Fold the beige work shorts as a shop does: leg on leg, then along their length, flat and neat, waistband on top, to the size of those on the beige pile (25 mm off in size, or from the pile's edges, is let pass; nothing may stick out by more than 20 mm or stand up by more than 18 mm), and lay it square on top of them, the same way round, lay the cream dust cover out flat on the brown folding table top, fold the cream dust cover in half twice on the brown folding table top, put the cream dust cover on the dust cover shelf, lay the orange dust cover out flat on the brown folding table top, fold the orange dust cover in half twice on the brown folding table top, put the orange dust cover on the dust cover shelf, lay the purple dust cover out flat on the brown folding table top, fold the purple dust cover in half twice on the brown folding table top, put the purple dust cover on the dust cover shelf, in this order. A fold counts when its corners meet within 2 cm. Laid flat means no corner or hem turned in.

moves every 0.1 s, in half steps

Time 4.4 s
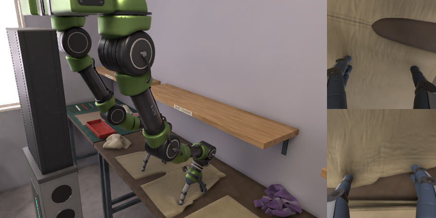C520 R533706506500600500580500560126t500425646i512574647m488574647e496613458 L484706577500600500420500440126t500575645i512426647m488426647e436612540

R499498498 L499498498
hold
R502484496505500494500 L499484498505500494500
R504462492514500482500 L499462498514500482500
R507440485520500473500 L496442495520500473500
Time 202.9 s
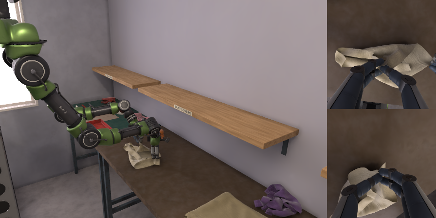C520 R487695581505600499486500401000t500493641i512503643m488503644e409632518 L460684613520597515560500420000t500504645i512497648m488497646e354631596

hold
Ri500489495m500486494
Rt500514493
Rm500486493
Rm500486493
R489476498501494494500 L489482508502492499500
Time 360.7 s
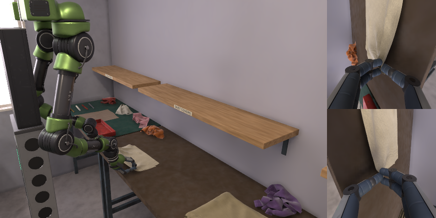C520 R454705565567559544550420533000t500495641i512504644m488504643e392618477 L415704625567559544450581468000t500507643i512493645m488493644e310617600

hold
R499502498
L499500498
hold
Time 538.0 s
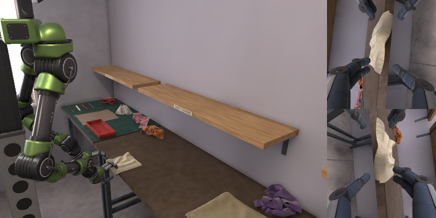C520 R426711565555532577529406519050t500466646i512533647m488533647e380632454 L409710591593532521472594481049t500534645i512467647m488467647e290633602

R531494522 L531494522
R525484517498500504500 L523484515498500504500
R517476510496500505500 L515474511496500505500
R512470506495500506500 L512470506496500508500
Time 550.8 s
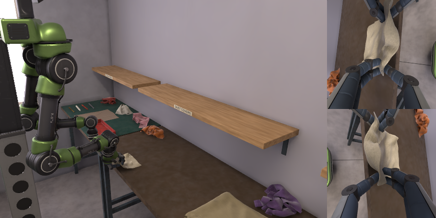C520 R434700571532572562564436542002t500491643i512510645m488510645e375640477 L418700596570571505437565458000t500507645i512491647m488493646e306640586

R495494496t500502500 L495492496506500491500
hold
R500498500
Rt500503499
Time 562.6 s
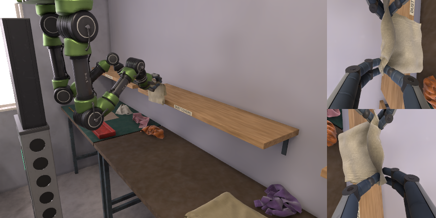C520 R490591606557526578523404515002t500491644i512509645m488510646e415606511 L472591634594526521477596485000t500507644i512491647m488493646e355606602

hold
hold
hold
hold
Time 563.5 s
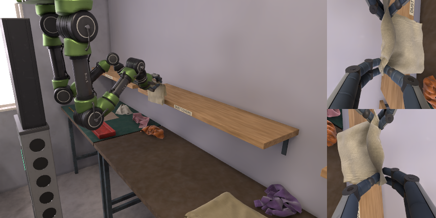C520 R490591607556527578524404516002t500491644i512509645m488510646e415606511 L473591634594527521476596484000t500507644i512491647m488493646e355606602

R526518516496500505500 L526520518498500504500
R531522519496500505500 L530522520496500505500
R535514521496500505500 L534514523496500505500
R538506525496500505500 L536504523495500506500
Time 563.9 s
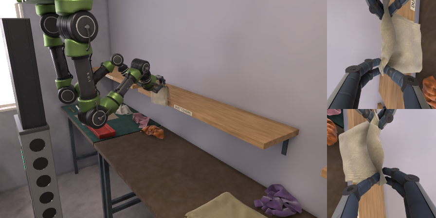C520 R496595610556530578526405518002t500491644i512509645m488510646e419606515 L478594637593530520474595483000t500507644i512491647m488493646e360606604

R539498526495500506500 L538496525496500508500
R539494526496500508500 L539492526496500508500
R540492528496500508500 L540492528496500508500
R542492527496500508500 L540492528495500506500
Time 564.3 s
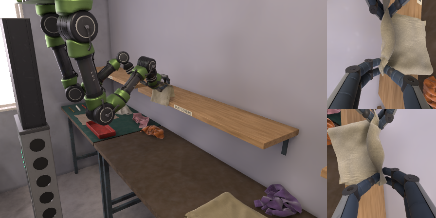C520 R502594615554534577530407520002t500491644i512509645m488510646e425605521 L484594641592534520470593480000t500507644i512491647m488493646e369605607

R539498526494500509500 L540498525494500509500
R539504526493500510500 L539504526494500509500
R538510525493500510500 L538510525493500510500
R538512525493502510500 L538512525493500510500
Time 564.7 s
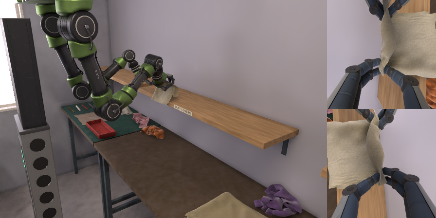C520 R509595619552539576535409523002t500491644i512509645m488510646e432602528 L491595646590539518465591477000t500507644i512491647m488493646e377602611

R538514525491500511500 L538512525492500513500
R538514525491500511500 L538514525492500513500
R538514525492500513500 L538514525492500513500
R538514525492500513500 L538516525492500513500
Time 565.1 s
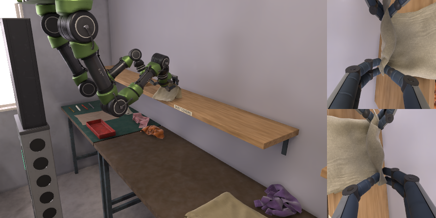C520 R515598623550546574541413527002t500491644i512509645m488510646e439599534 L497597650587546516459587473000t500507644i512491647m488493646e385599615

R536516523492500513500 L538516525492500513500
R534518523491500514500 L534518523491500514500
R532520521491500514500 L531520522491500514500
R531522519489500515500 L531522522489500515500
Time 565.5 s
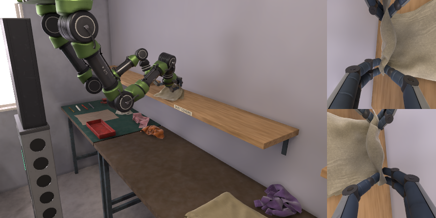C520 R521601627546553571548418531002t500491644i512509645m488510646e445595539 L503601653583553514452582469000t500507644i512491647m488493646e393595619

R531524519489500515500 L531522522489500515500
R532522521489500515500 L532522521489498515500
R532522521489500515500 L532524521489498515500
R531522519489500515500 L531524519490500517500
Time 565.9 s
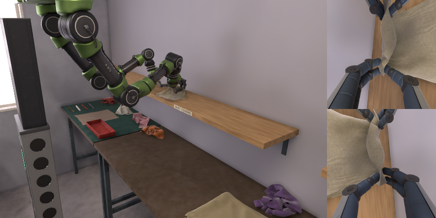C520 R526605630541561568554424536002t500491644i512509645m488510646e452590544 L508605657578561511446576464000t500507644i512491647m488493646e400591623

R528520519490500517500 L528520519490500517500
R525518517489500518500 L525518517489500518500
R523516515489500518500 L523516515489500518500
R522514514487500519500 L521514515489500518500
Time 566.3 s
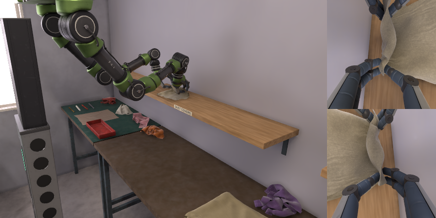C520 R530609633534569564561432540002t500491644i512509645m488510646e458584549 L513609660572569507439568460000t500507644i512491647m488493646e407584627

R523514515487500519500 L522514516489500518500
R523514515489500518500 L522514516489500518500
R523514515487500517500 L523514515487500519500
R521514512487500517500 L519514513489500518500
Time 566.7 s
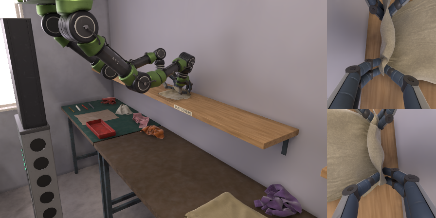C520 R534612636527576559568441545002t500491644i512509645m488510646e465576554 L517611662565576502432559456000t500507644i512491647m488493646e414577631

R515508507 L513508508
L505504504495500506500
hold
R496498498
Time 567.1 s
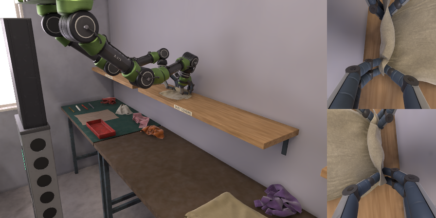C520 R536613636524579557570446546002t500491644i512509645m488510646e469571557 L518612663561579499430554454000t500507644i512491647m488493646e418572634

hold
hold
hold
hold
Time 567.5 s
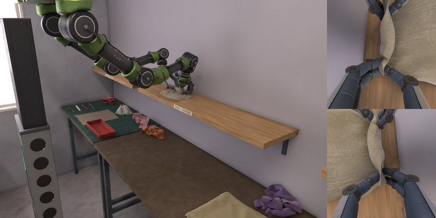C520 R536613636524579557570446546002t500491644i512509645m488510646e469571557 L518613663561579499430554454000t500507644i512491647m488493646e418571634

L496498498
R496496495
hold
hold
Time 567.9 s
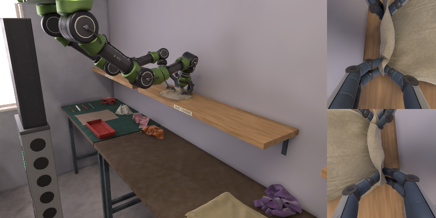C520 R536613636524579557570446546002t500491644i512509645m488510646e469571557 L518612663561579499430554454000t500507644i512491647m488493646e418572634

hold
hold
R502494503 L503492500
R506488505t500499500i500501500m500500499 L507486503t500494496i500506496m500504497
R507486507t500492501i500507501m500506500 L508486504t500505500i500496499m500494500
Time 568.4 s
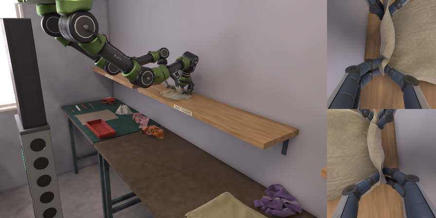C520 R536612637524579557570446546003t500490644i512510645m488511645e469571557 L519612664561579499430554454000t500507644i512491646m488493645e419571634

R506488505t500488502i500511501m500510501 L505488504t500513501i500490500m500488501
R505490504t500489501i500510501 L505490504t500515502i500488501m500486502
R505492504t500493501m500506501 L504492502i500491501m500491501
R508492504 L506492505t500504500i500496500
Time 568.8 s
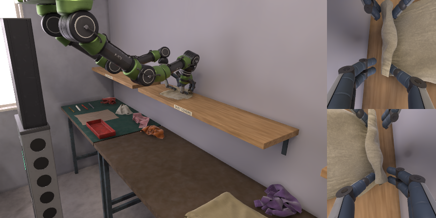C520 R538611638524579557570446546025t500479645i512520646m488520646e471569558 L520610665561579499430554454024t500521646i512480647m488480647e420569635

R512492506 L510494507502500499500
R513494508 L514492509
R514494509502500499500 L514492509
R514496509 L515492511502500499500
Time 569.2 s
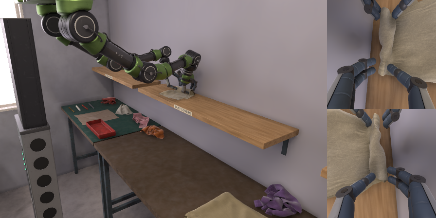C520 R540610639524579557570445546026t500478645i512521647m488521647e472565559 L522610666562579500430555454024t500521645i512480646m488480647e422566636

R514492509503500498500 L514494509
R512486506502500496500 L511486509502500496500
R508480504504500495500 L508480504504500492500
R505474504504500492500 L504474502506500491500
